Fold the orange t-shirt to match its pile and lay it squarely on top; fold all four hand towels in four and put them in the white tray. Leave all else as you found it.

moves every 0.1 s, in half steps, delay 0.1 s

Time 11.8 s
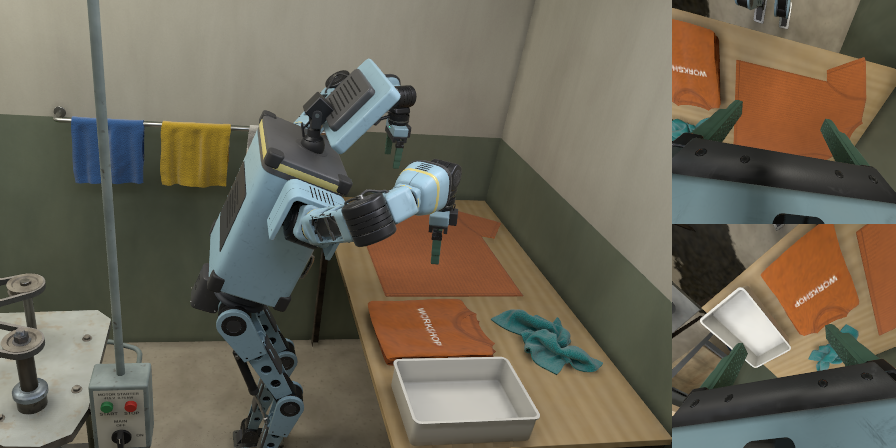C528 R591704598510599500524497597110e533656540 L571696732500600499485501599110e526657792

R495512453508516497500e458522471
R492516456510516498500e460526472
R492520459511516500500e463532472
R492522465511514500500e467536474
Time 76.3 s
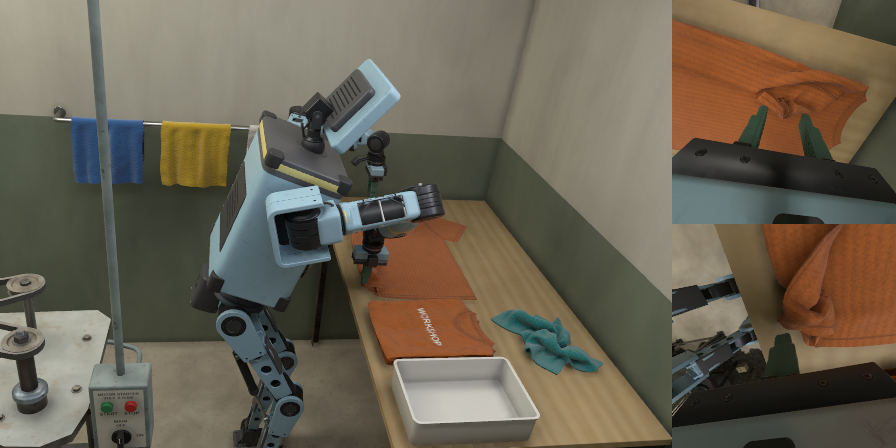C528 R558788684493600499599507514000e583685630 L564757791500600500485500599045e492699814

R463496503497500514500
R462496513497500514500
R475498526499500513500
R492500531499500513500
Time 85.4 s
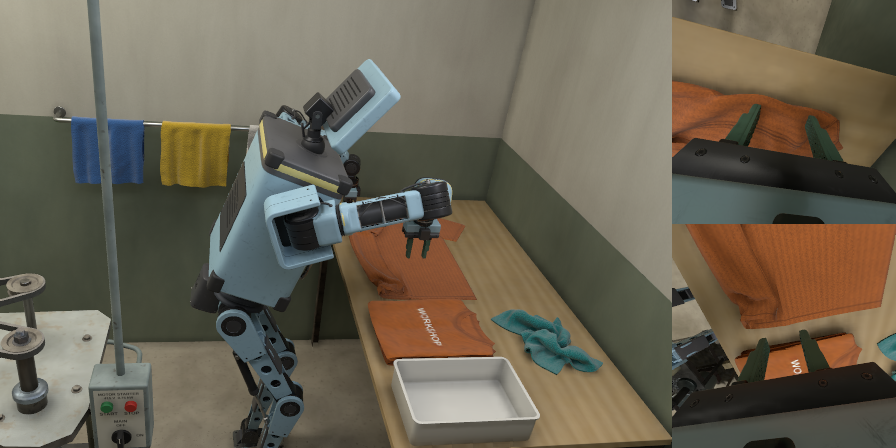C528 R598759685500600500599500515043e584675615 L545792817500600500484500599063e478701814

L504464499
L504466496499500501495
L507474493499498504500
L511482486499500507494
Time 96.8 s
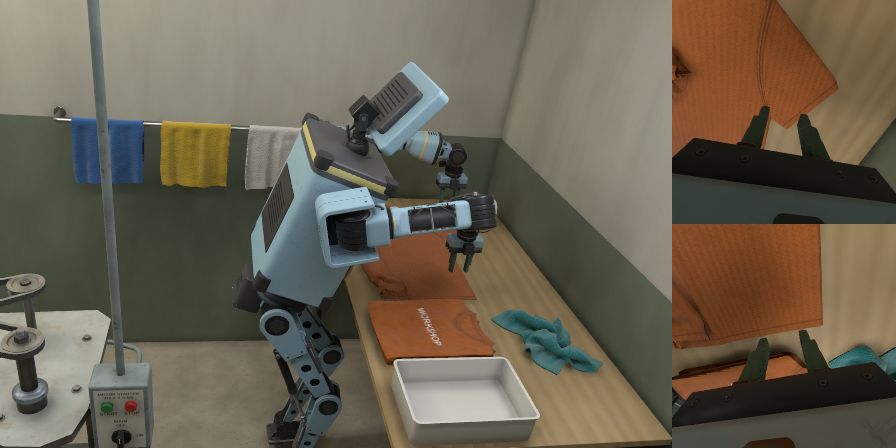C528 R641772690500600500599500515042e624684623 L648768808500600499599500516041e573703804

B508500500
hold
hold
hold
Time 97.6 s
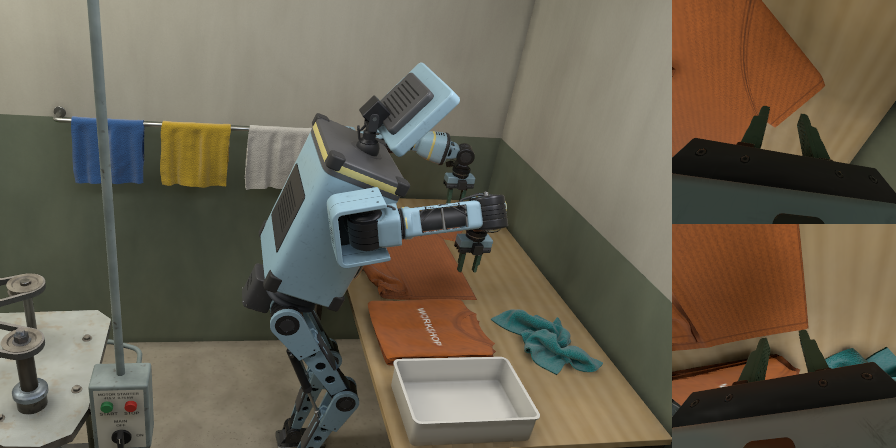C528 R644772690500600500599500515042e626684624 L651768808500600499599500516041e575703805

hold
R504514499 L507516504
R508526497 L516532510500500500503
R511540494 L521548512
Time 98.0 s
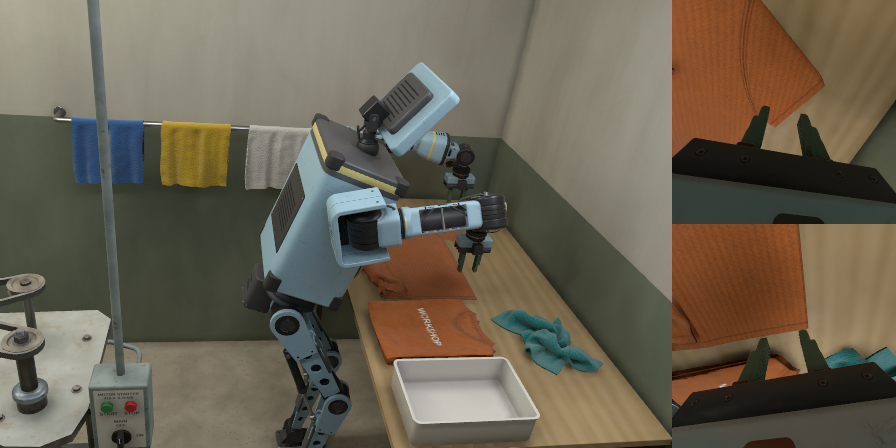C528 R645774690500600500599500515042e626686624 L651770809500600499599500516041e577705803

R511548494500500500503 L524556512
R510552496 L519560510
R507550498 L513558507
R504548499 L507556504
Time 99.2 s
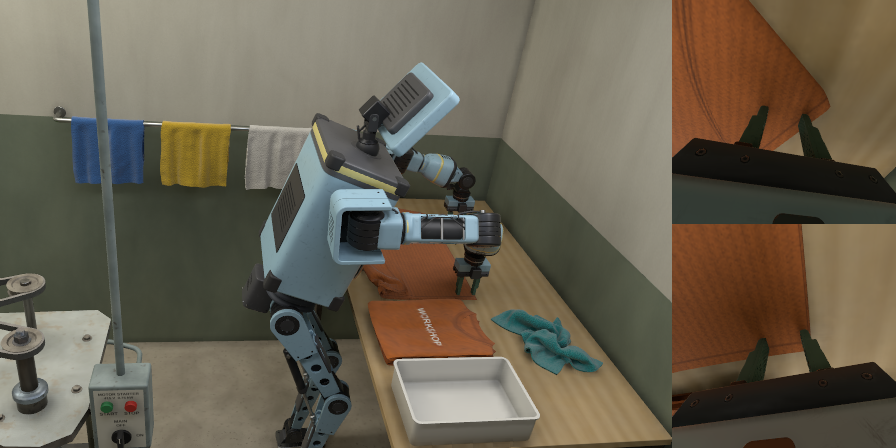C528 R648794689500600499599500515045e626699627 L656795812500600499599500516044e585718792

hold
R500502500
R500504500 L500504500
R500506500 L500506500
R500508500 L501508499
R500506500500500500493 L501506499500500500494
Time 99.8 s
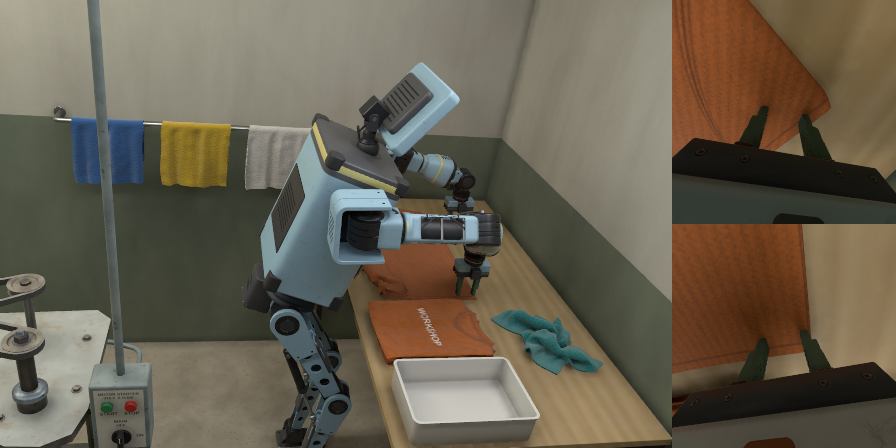C528 R648795689500600499599500515045e626700627 L656795812500600499599500516044e586718791

R500504500 L500508500
R500504500 L500508500
R500506500 L500508500
R500506500500500500494 L500508500500500500494
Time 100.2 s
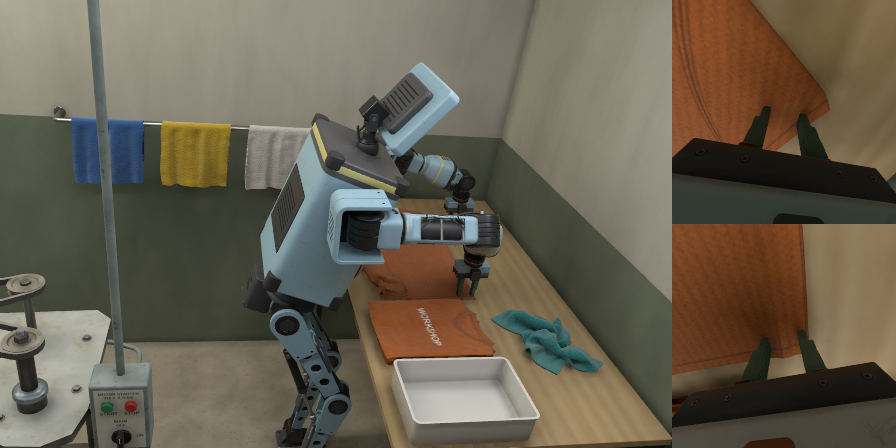C528 R648796689500600500599500515038e626700627 L656796811500600499599500516038e586719791

hold
R500506500500500500497
hold
R501506501500500500496 L501508501500502500493
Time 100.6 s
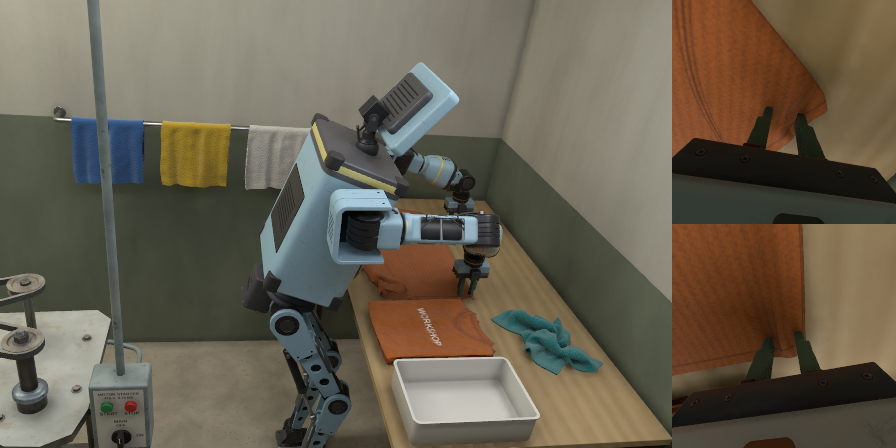C528 R648796689500600500599500515029e626700627 L656796811500600499599500516032e586719791

L501506501
R500506500500500500497 L500506500500500500500
hold
R501506499500500500496 L501506501500500500493
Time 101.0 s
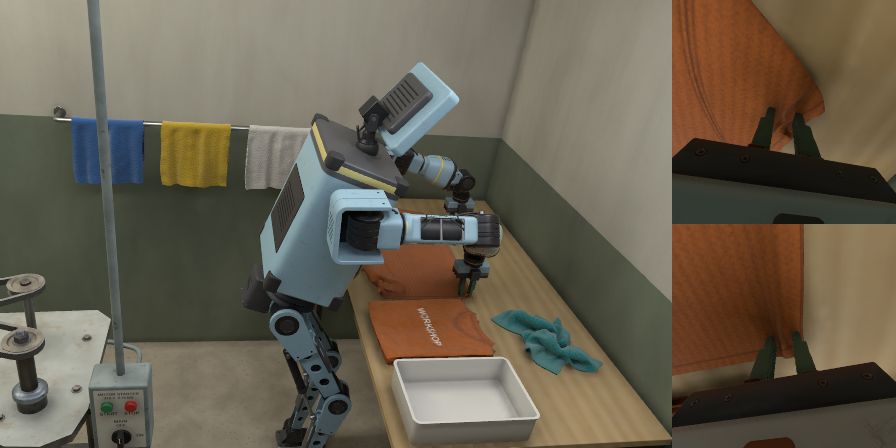C528 R647796689500600500599500515023e626700627 L656796811500600499599500516026e586719791

hold
R503506500500500500497
hold
R500506500500500500495 L499506501500500500494
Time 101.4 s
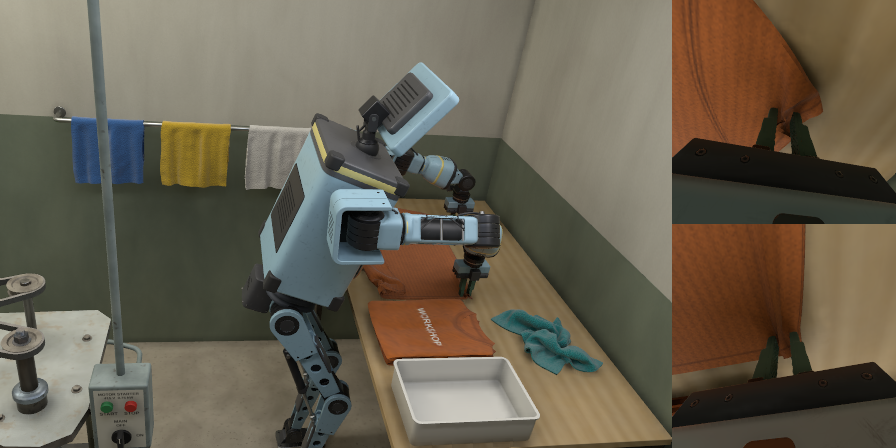C528 R648796689500600500599500515017e626700627 L656796811500600499599500515019e586719791

hold
hold
L500508500
R501506499500500500495 L500508500500500500495
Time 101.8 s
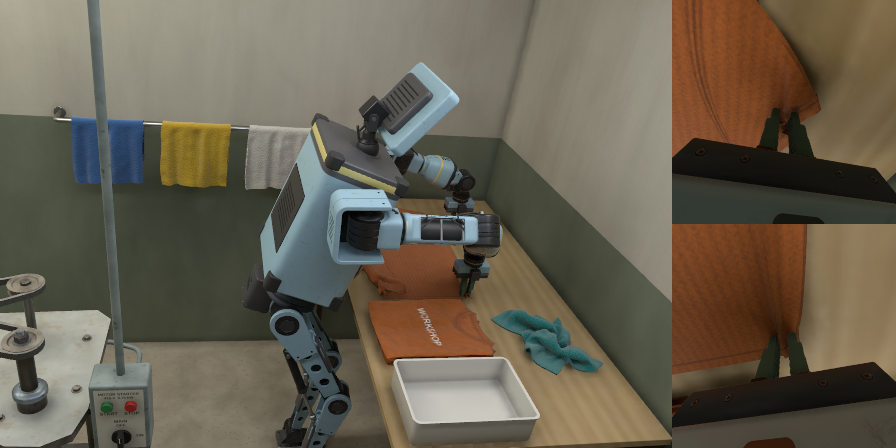C528 R648796689500600500599500515013e626700627 L656796811500600499599500516013e586719791

hold
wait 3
L499506501
hold
L500508503500500500495
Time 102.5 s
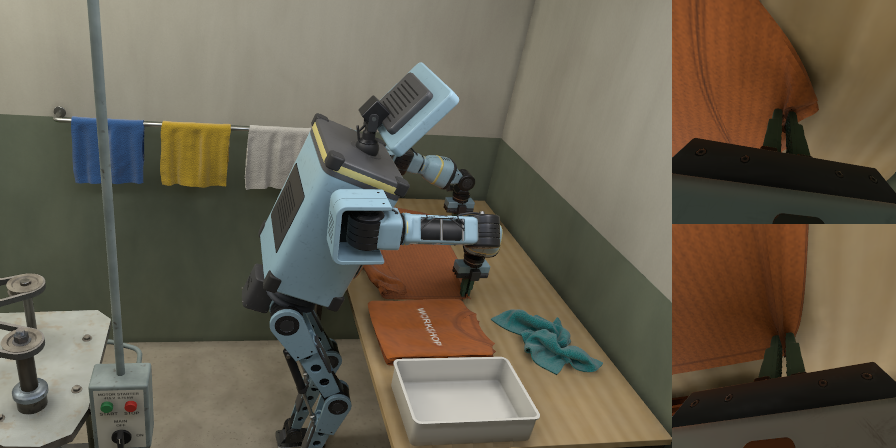C528 R647796689500600500599500515007e626700627 L656796811500600499599500516008e586719791

hold
L500508500
hold
R503508500
hold
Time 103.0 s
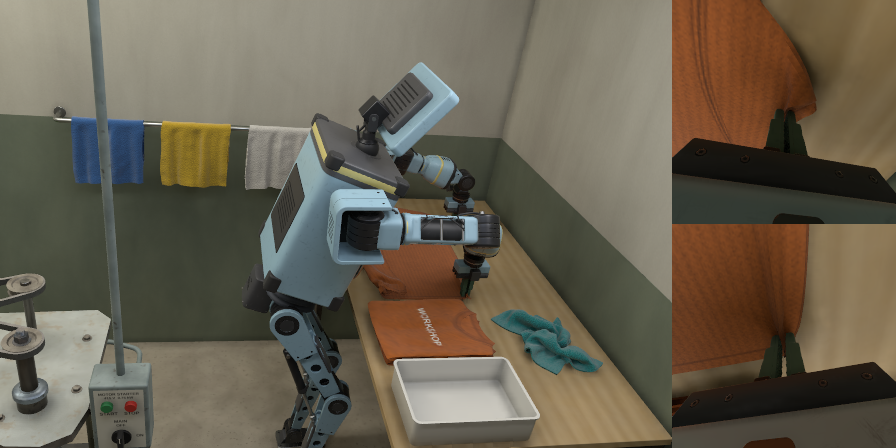C528 R648796689500600500599500515007e626700627 L656796812501600499599500516003e586719791

L500506500
R501506499500502500495
L500508500
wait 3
R500508500
hold
hold
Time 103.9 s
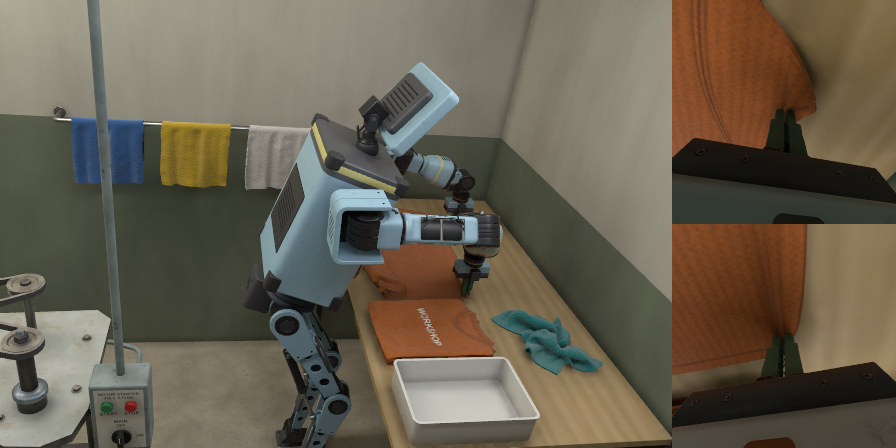C528 R648796689500600500599500514004e626700627 L656796812500600499599500516003e586719791

hold
R500506500
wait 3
R500504500 L497498500
R500500500500500497500 L494488500500500497500
R499496499 L492474500
R497492500501498496500 L490462499500500494500
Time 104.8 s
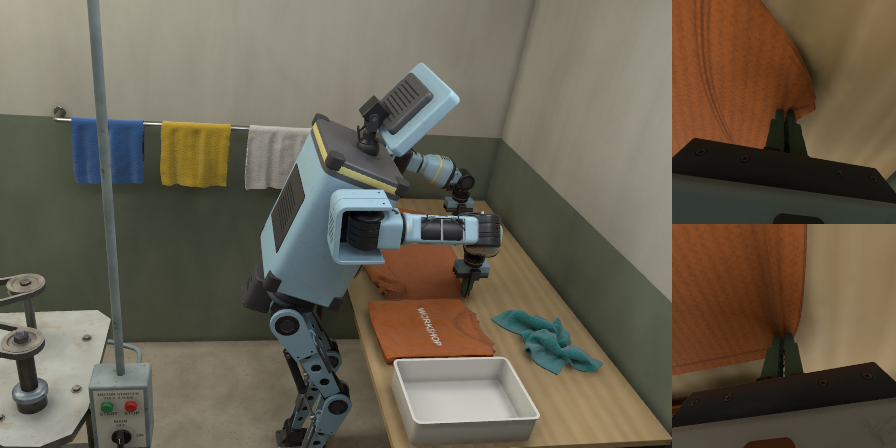C528 R648796689501600500599499514004e627699627 L656794812501600500599499516003e583717795

R496490499501498493500 L486456497500500494500
R496488499501500493500 L482454496500500494500
R494486500501500493500 L479454496501500493500
R493488499501500493500 L477456498501500493500
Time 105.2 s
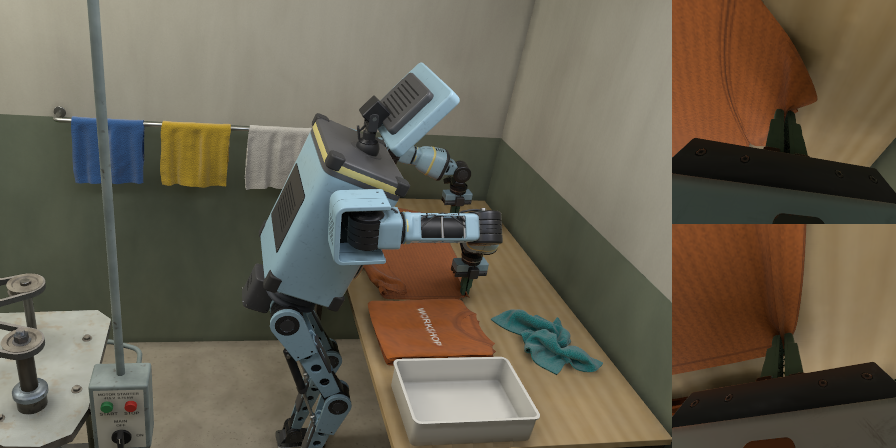C528 R647793689506600501599494515004e627696626 L653784811506600501599494515003e574712804

R493488499501500493500 L476460496498500493500
R493490499501500493500 L474462495498500493500
R493490499501500493500 L473468496501500493500
R491490497501500493500 L470472496501500493500
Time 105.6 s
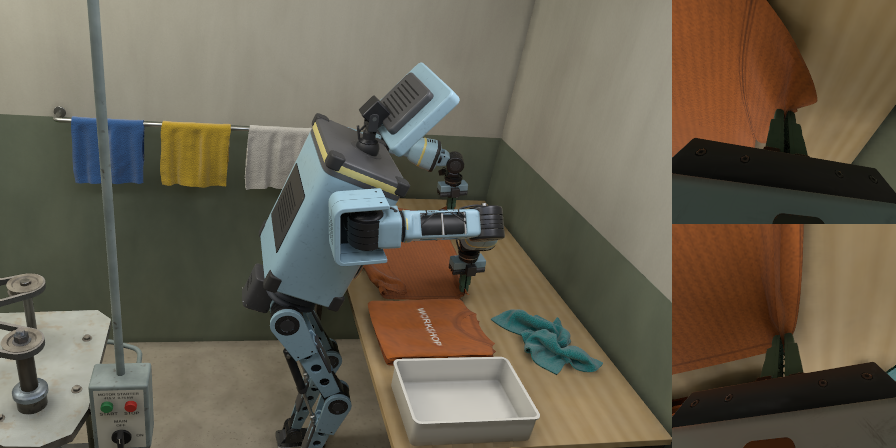C528 R645790689512599502598488515004e627692625 L647776810512599501598488515003e564708811

R489492497500500492500 L469474495501500493500e455480523
R490492499500500492500e500490497 L467476494500500492500
R487492499501500490500e501500490 L463478492500500492500
R489490497503500491500 L459478494500500492500
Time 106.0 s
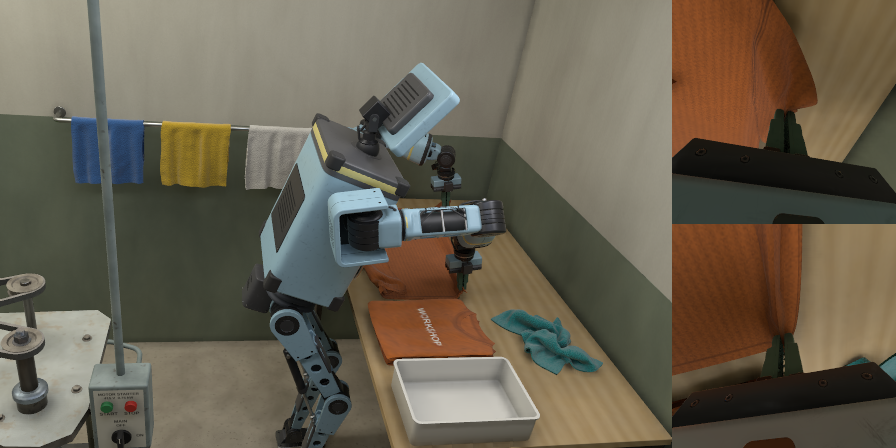C528 R643788688518598502597482514004e627690624 L641770809518598502597482515003e554704816

R486490497503500491500 L456478494500500492500
R484494496501500490500 L455482492500500492500
R484494499501500490500 L455482492501500490500
R484492499500500492500 L452484492501500490500
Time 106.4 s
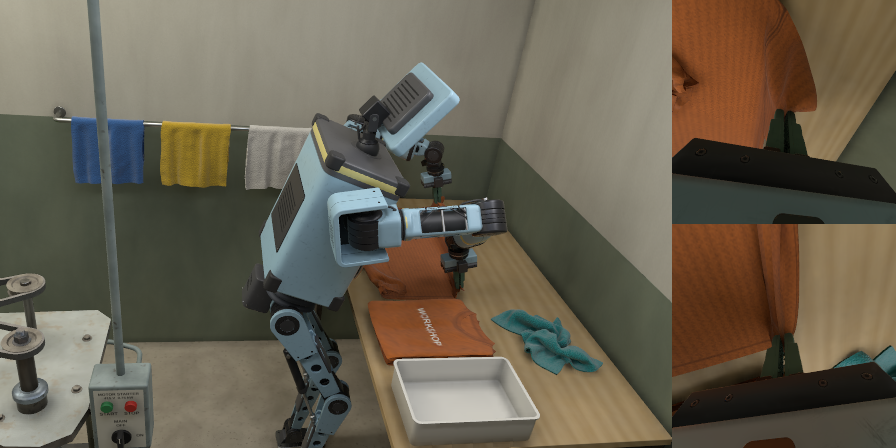C528 R640786688525597504596475514004e626687624 L631765808525597503596475515003e541702819

R484494496500500492500 L452488492500500492500
R484496496501500490500 L453490491500500492500
R486498497503500491500 L453494491500500492500
R487498499503500491500 L453498491501500490500
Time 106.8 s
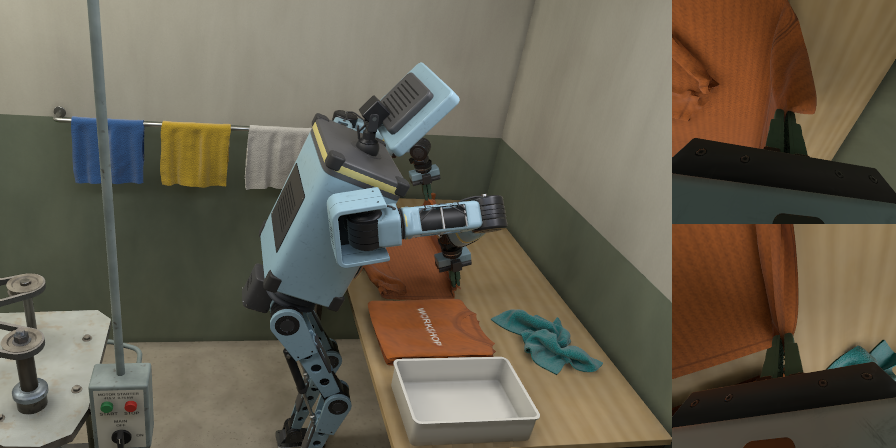C528 R637785687532595505594468514004e626685625 L621762806532595504593468515003e528700821

R489500497501500490500 L455502492501500490500
R487502496501500487500 L452508492500500489500
R486504497501500487500 L452514492501500487500
R486506497501500487500 L450518491501500487500
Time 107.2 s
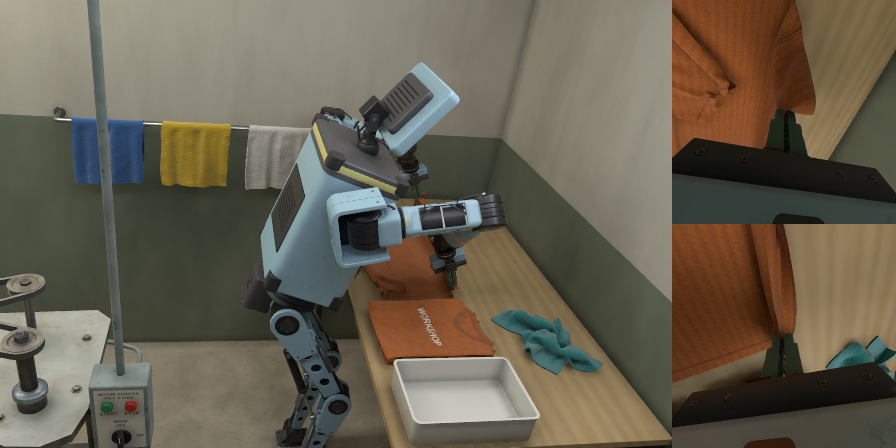C528 R634785687539592506591460513004e626685627 L611763804540592506590460515003e515698820

R487506496501500487500 L450520491500500489500
R487506496503500489500e496504518 L453522491500500489500
R489508497503500489500 L456524491503500489500e452494487
R490506499501500487500 L460526492503500489500
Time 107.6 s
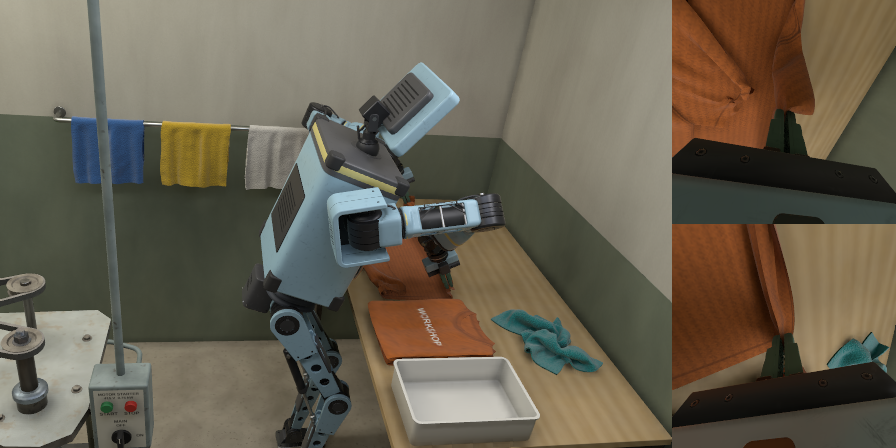C528 R631786686548588507587452513004e625687630 L600768803548588507587452514003e503695818

R490506499501500487500 L465524494501500487500
R493504499503500489500 L467524494500500489500
R493508499503500491500 L470526493500500492500
R493506499501500493500 L474528495501500493500
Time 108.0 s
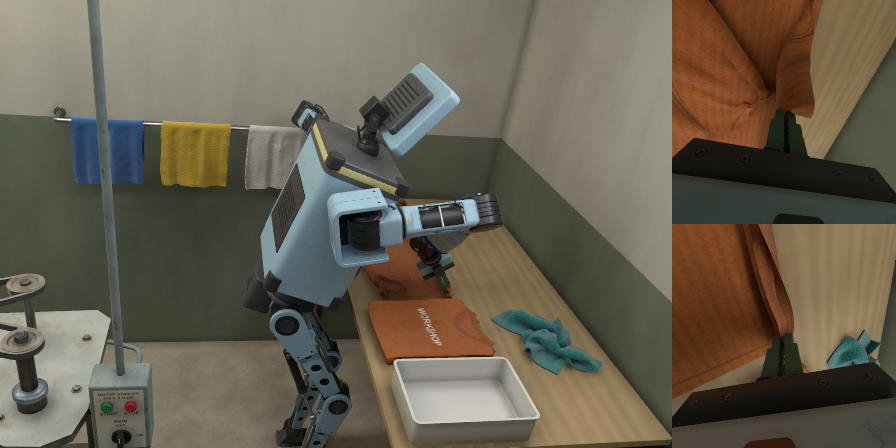C528 R630788686555583508582444512004e625689632 L593773801555583508582445513003e496694815

R493506499501500493500 L476528496501500493500
R494506500501500493500 L476530496501500493500
R494506500501500493500 L477530495501500493500
R496506499501500493500 L482530496501500493500
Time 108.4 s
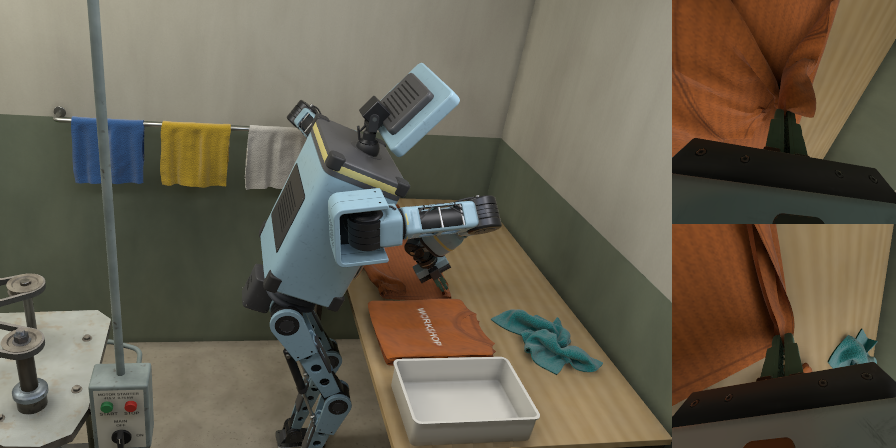C528 R628789686559580509579440512004e625692634 L588780800559580509579440513003e493695814

R497506497500500494500 L486528497500500494500e486520495
R499506499500500494500 L489526497500500494500e489522495
R497504500 L493520499
R497504500500500497500 L494516497500500497500
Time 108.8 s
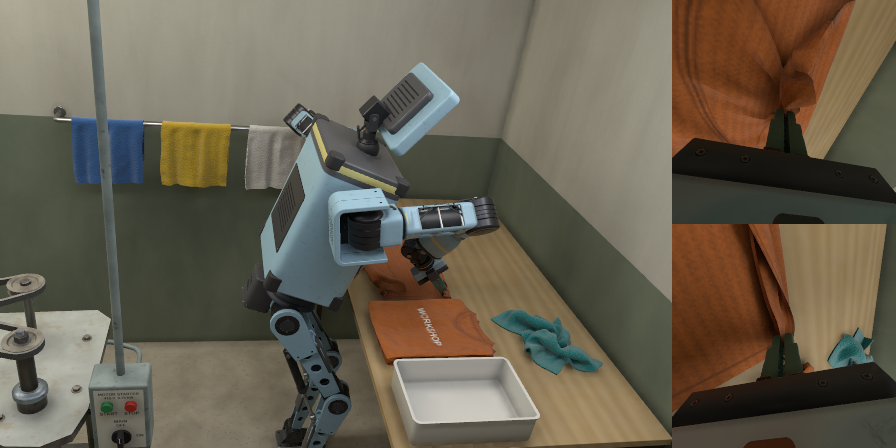C528 R628790686563577509576437512004e624694636 L585786800563577509576437512003e491699813

L497508497
hold
hold
hold
hold
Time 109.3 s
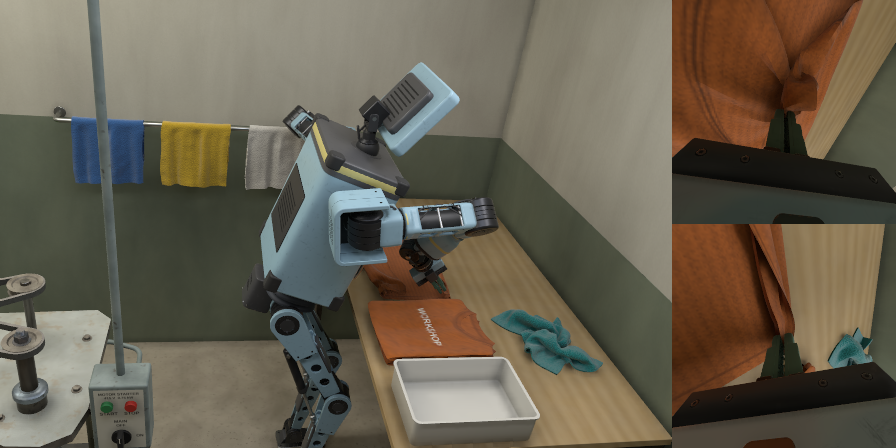C528 R627791686563577509576436512004e624694636 L584787799564577509576436512003e490699813

R501500499
hold
R501500499
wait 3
R500500500500500500510 L500502500500500500510
R500500500500500500508 L500502500500500500509
hold
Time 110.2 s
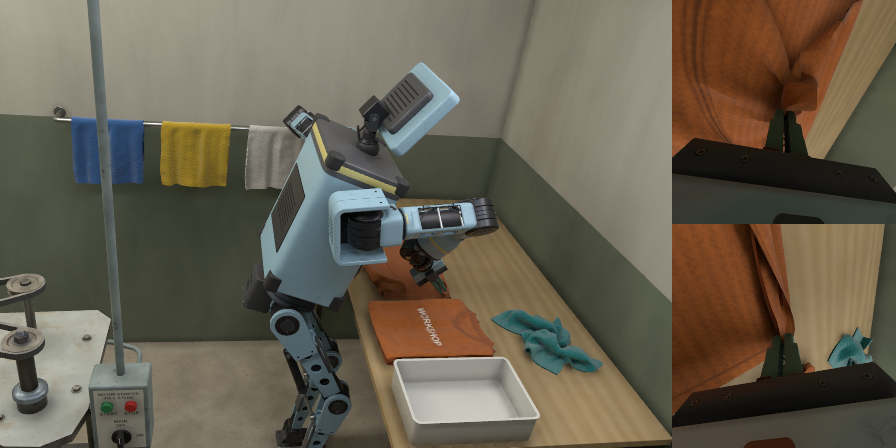C528 R628791685563577509576436512011e624694636 L584787799563577509576436512013e491700813

hold
hold
hold
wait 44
R500500500500500500510 L500500500500500500510
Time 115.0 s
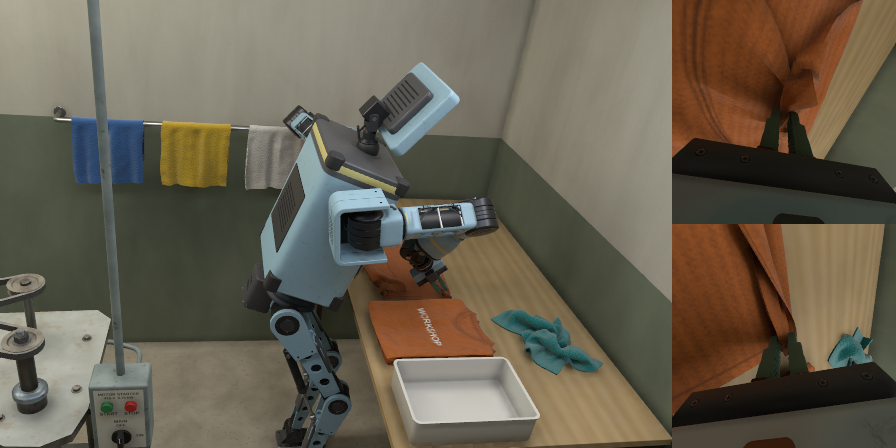C528 R628791685563577509576436512012e624694636 L584787799563577509576436512012e491700813

hold
hold
hold
R500500500500500500504 L500500500500500500504
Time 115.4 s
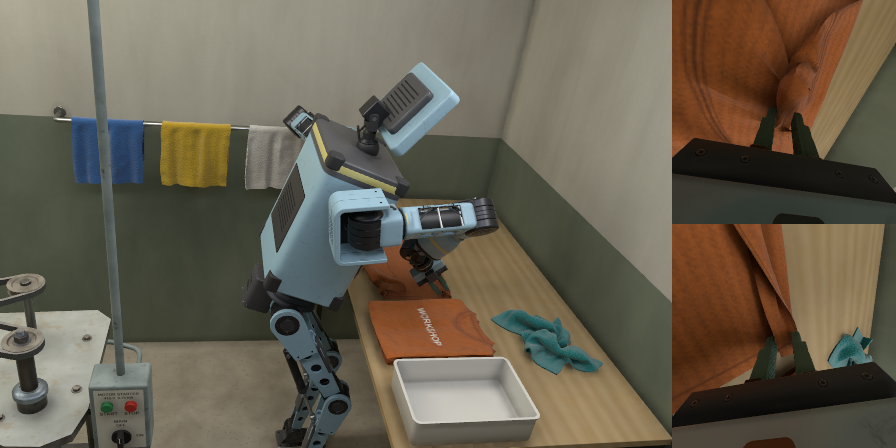C528 R628791685563577509576436512022e624694636 L584787799563577509576436512022e491700813

hold
R500498500 L499498501
R496494499 L494492500500500503500
R491488497499500504500 L490486499500500506500
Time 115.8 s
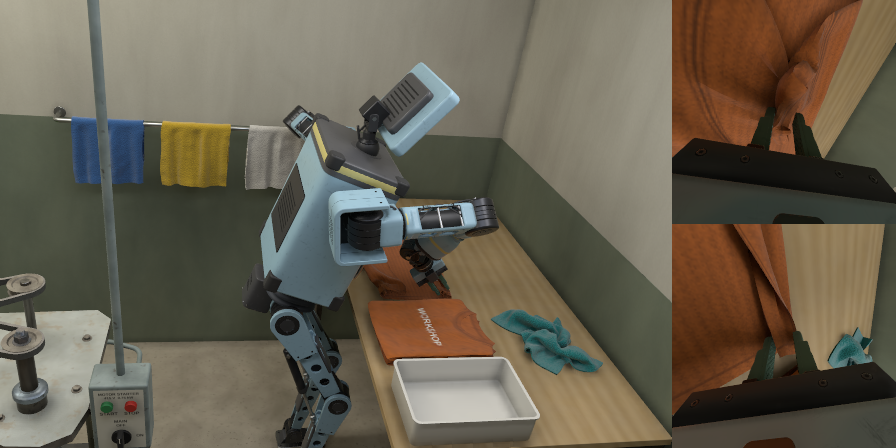C528 R628790685563577509576436512026e624693636 L584787800563577509576436512026e490699813

R489482497499500507500 L486482500499500507500
R489478500499500510500 L486480500499500507500
R490480499497500511500 L489478500499500510500
R493482499499500513496 L493480502499500513496
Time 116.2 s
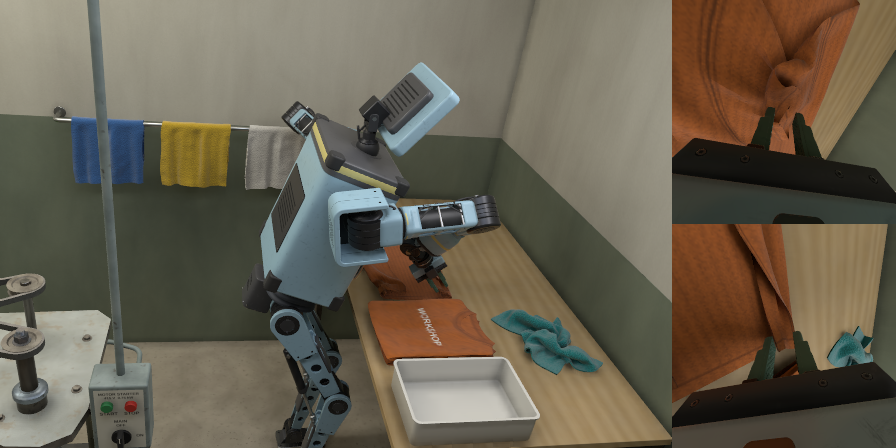C528 R625786685559581508580441512026e625689633 L581783799559580508579440513026e489693812

R497484500499500516500 L500484506497500517500
R501486501496500518496e501474482 L509486506498500520496
R507490501495500520500e500474483 L519488507498500520500
R511492503496500521497 L527490509498500520497
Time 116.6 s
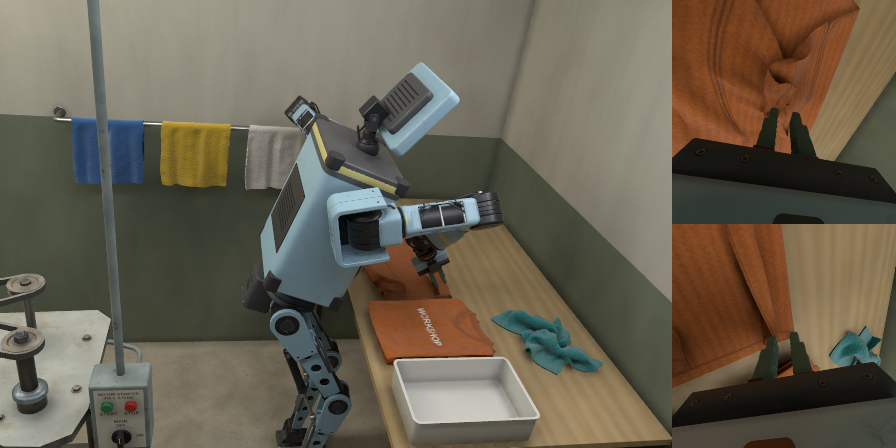C528 R625783685548587507586451513018e625684629 L582779800548587507586451514018e494690814

R518492504498500520500 L537490513498500520500
R523494505498500520497 L545492513498500520497
R526494505498500520500 L551494513498500520500
R524496507497500517500 L551496513497500517500
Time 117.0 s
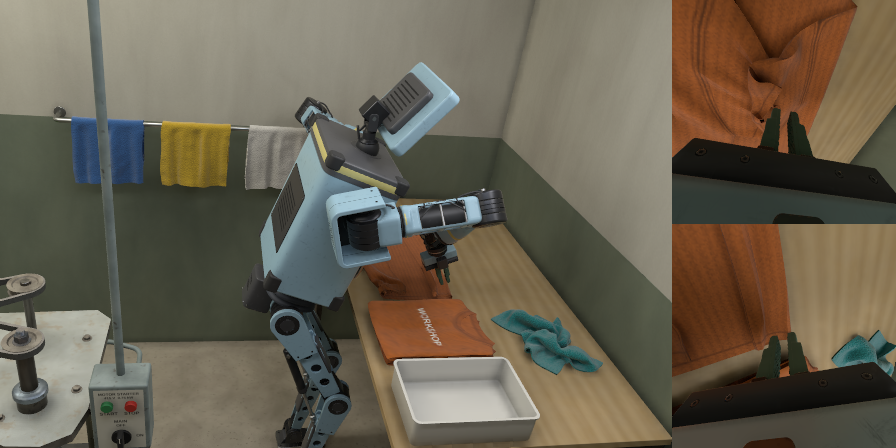C528 R629782686534594505593465514012e625682625 L590777803535594505593465515012e506694818

R521498507499500513500 L544496512499500513500
R516500504499500510500 L533498509500500508500
R510500501 L517500505500500506500
R503500500500500500503 L504500501499500501503
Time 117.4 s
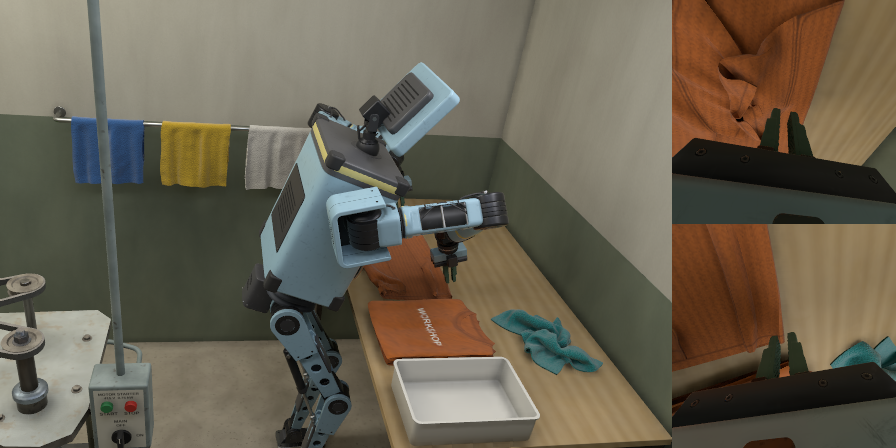C528 R633781687525597504596474514012e626683623 L599776805526597503595474515012e515698820

L499500501500500500500
L499500499501500499495
hold
R500500500500500500503 L500500500500500500500
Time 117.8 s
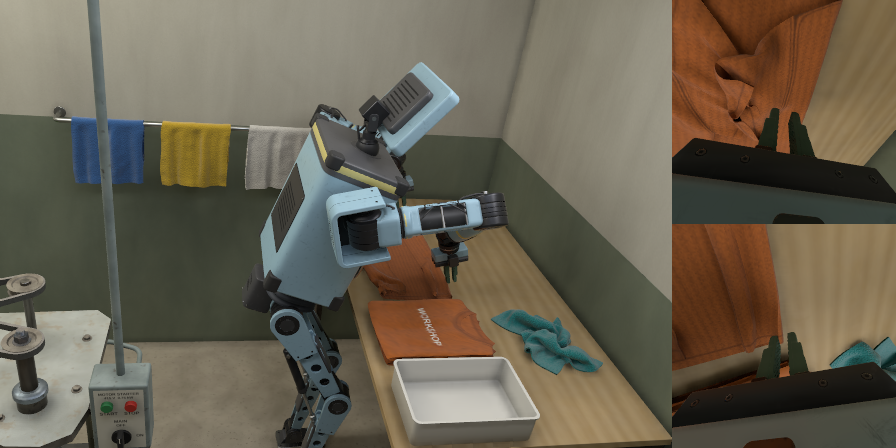C528 R633781687526597504595474514012e626683623 L599776805526597503595474515015e514698820

R500500500500500500503
R500500500500500500495
hold
hold
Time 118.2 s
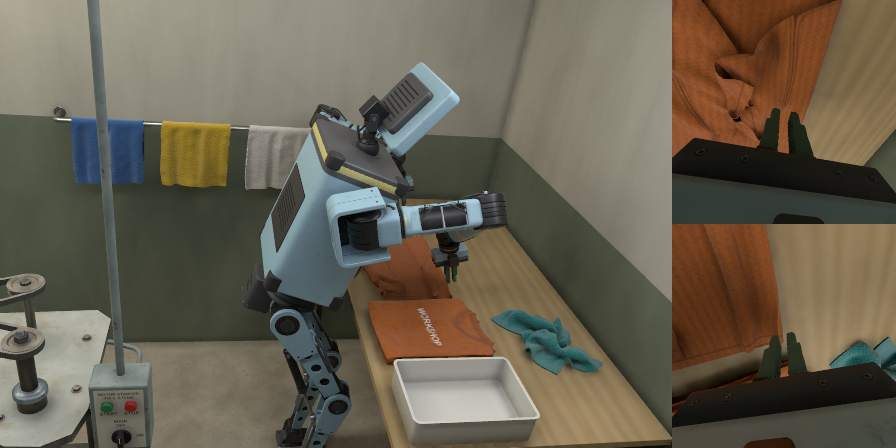C528 R633781687526597504595474514010e626683623 L599776805526597503595474515010e514698820

hold
R499498499499496501500 L500512500
R496494496497492503500 L500524500
R493490496497490503503 L499532499500500500503
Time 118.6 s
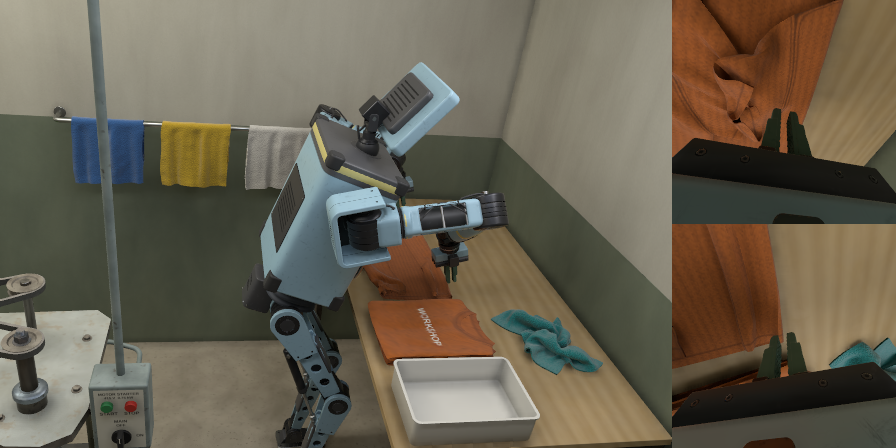C528 R633781686525597504595475517010e626682622 L599779805526597503595474515010e515698820

R489488495497486503505 L497536497500500500490
R487486493497482503500 L493538496
R486484492496482504500 L489536495
R486482492496480504500 L483528495
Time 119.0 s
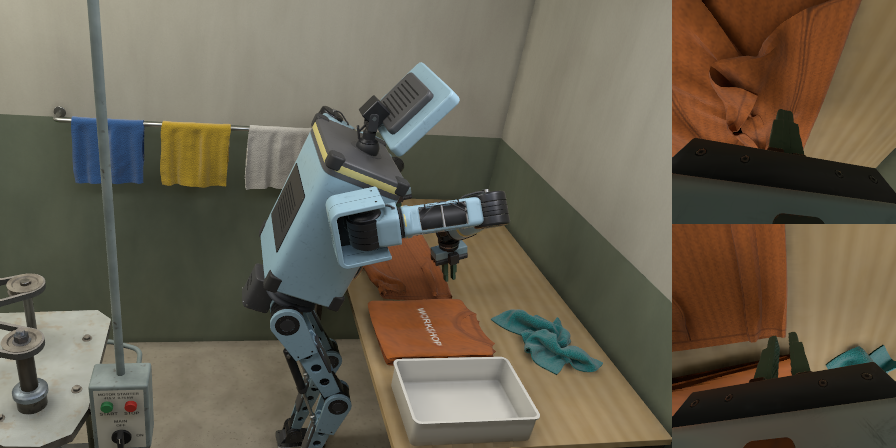C528 R630778685522598504593478529015e625680620 L597787804526597503595474515000e517700820

R486484492496478504504 L473520493
R486484492496478504500 L459512491500500497500
R486484492496480504503e496480493 L450508488
R484486490496480504500 L450504488
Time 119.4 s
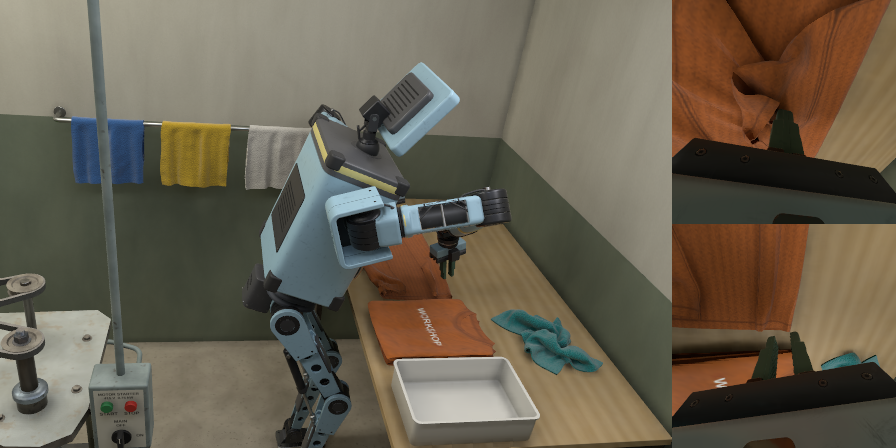C528 R627774683518598505588482544022e625676618 L589790802527596504595473515000e512697820

R486488492494480506500 L452502490
R486488492494478506500 L453502491e463484492
R486490492496478504504 L452502490
R484492490496480504500 L450502488
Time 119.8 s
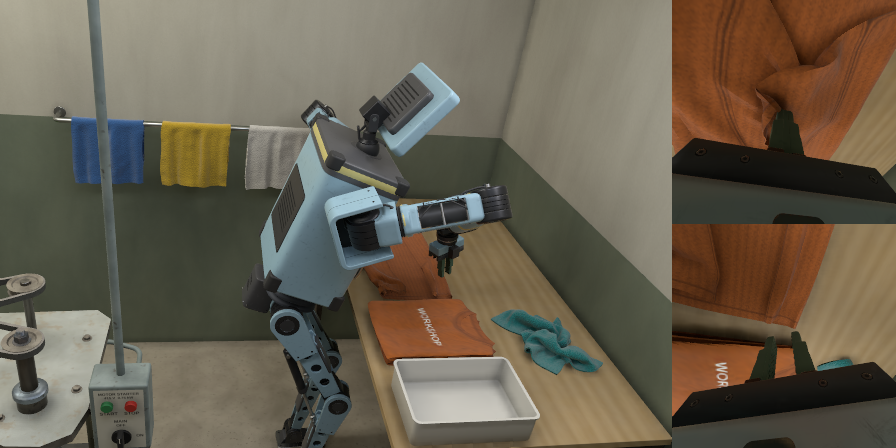C528 R623772682514599503580487558026e624674616 L579790800527596504595473515000e505693818

R486492492496480504503 L447504488499500501500
R486494492496478504500 L446506490499500504500
R486496492496478504500 L447504488499500504500
R484498490496480504500 L463500489497498506500
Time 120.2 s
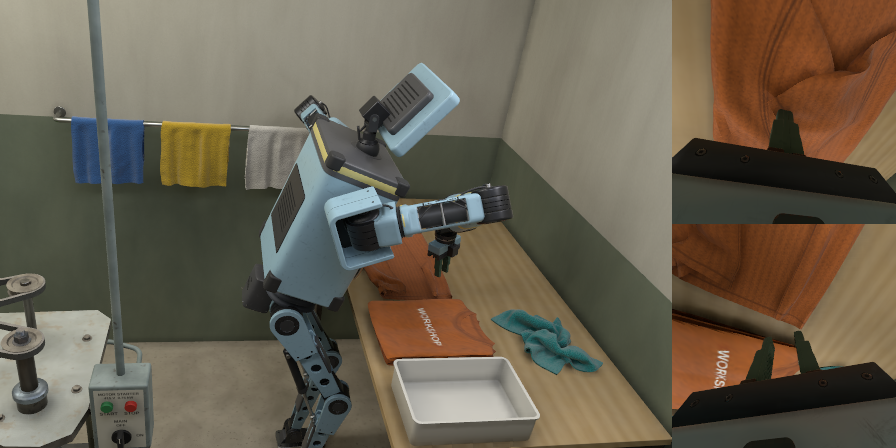C528 R620770680510599502570491571029e624674615 L568791798525597503596475515000e499689816

R483498492496480504503 L480496492499494507510
R484500493497478503500 L494486492497492509507
R487500493499478501500 L500474492496490510506
R486500492499478501500 L501464490497488511500e491500497
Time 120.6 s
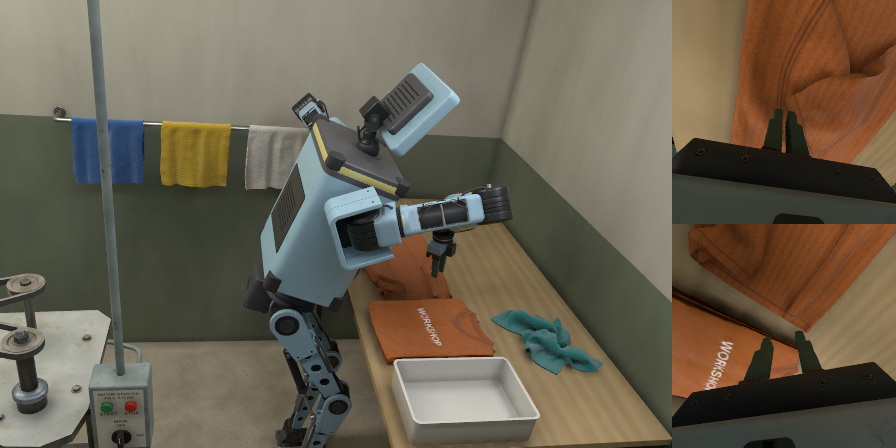C528 R617770678508600501558494581032e624674614 L565788796519598502596481521006e498687815

R486500492499478501500 L500458489497488511504
R484500493499478501500 L501456487495488511500
R484500493499478501504e499496499 L501460487495488511503
R486500492500478503500e497494497 L504468484497488509500
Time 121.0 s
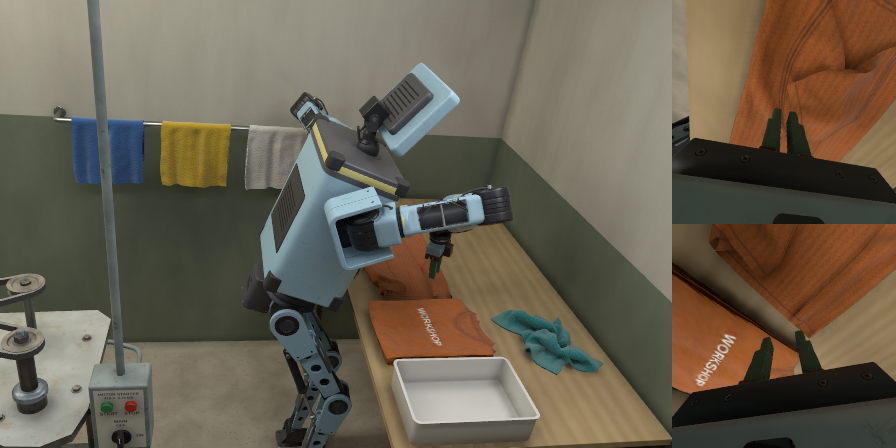C528 R613770676506600502542496591036e624673613 L565778793510599501594490532013e496686815

R486502492500478503500 L507474481499488507500
R483504492497480503500 L512478481497486506500
R484500493499478501503 L517478483499486504505
R484500493499478501500 L522478480499488504500
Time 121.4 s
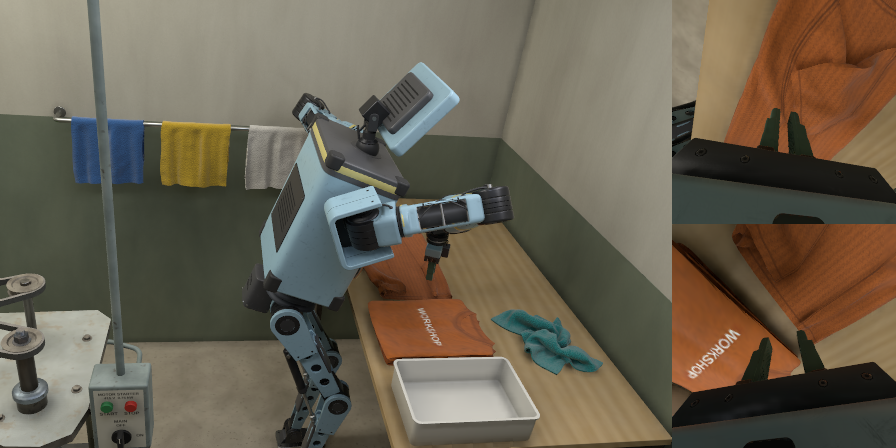C528 R610770675504600502528497596039e624673612 L567774789507600501591494540018e499688816

R486502492499478501500 L526478478499488504503
R484504493499478501500 L534480477499486504500
R484502493500478503500 L536482477500486503503
R484502493499478504500 L541484475500486503500
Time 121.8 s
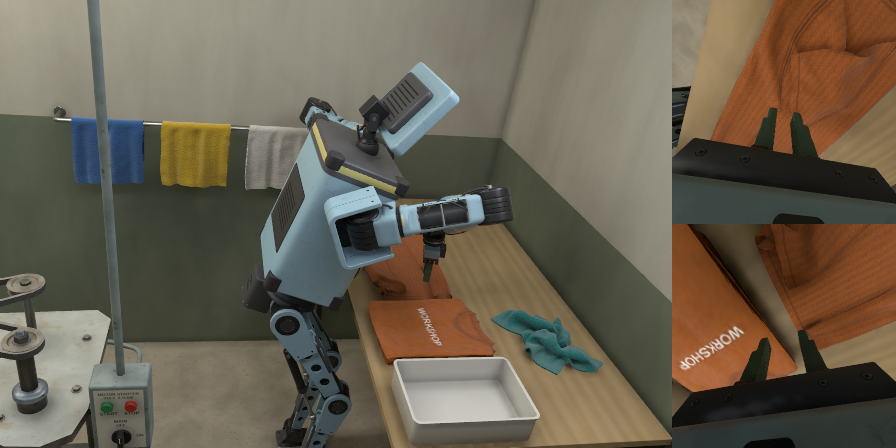C528 R607771674503600501512498599039e624673612 L574769784504600500587496549024e507693818

R486504492499478501504 L545484474499486504503
R483504492499480501500 L546486472499488504500
R484504493499480501500 L548488474500488503500
R487504493499482501500 L546492475500488503500
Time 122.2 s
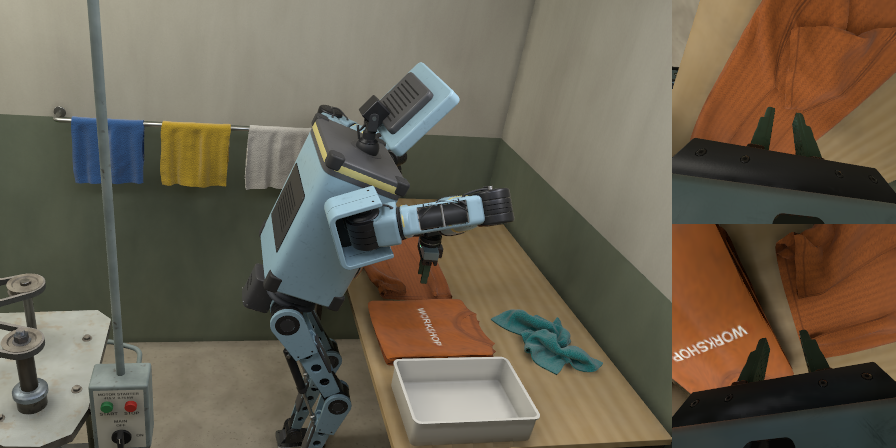C528 R603772672501600500496500600043e624674612 L584766778502600500582499558027e521699821

R489504495499484501500 L541494478499490501503
R490504496499486501500 L532494481499494501500
R491502497499490501500 L524496484499494501500
hold
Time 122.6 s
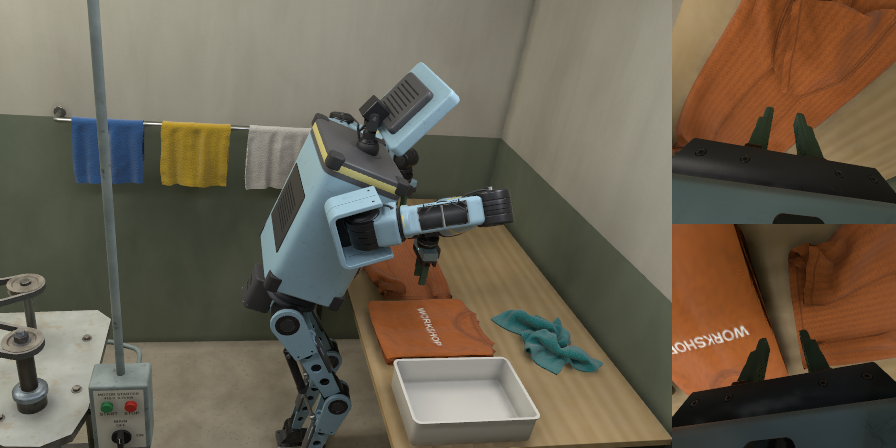C528 R601772671500600499486501599043e624674612 L591765774500600499578500563030e531704820

L504500499
R500500500
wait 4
L501502499
hold
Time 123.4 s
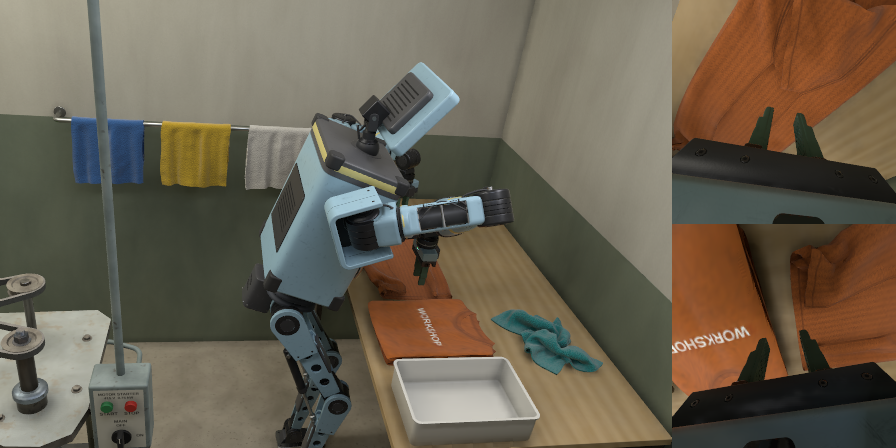C528 R601772671500600499486501599043e624674612 L592765774500600499578500563030e531704820

hold
hold
hold
B498501500
B497503500
